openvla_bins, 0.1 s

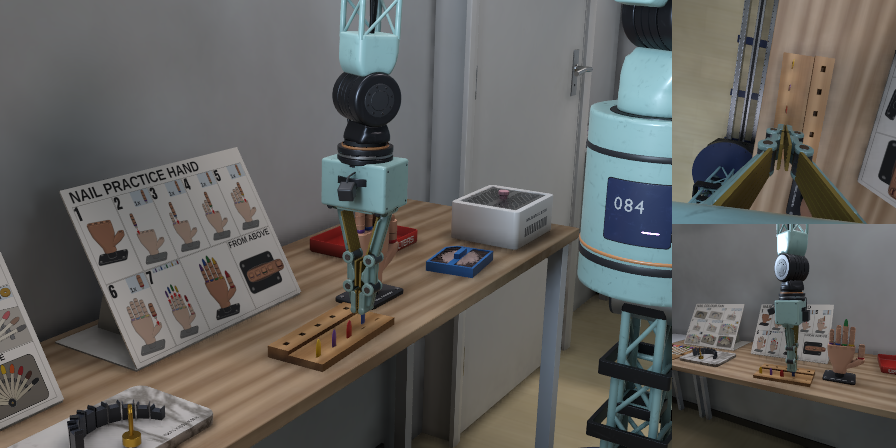R 44 125 1575, -1 96 28, -85 -16 50, 0. Camera 623, 0 -96 -28

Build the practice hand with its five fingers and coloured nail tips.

129 113 128 128 128 128 0
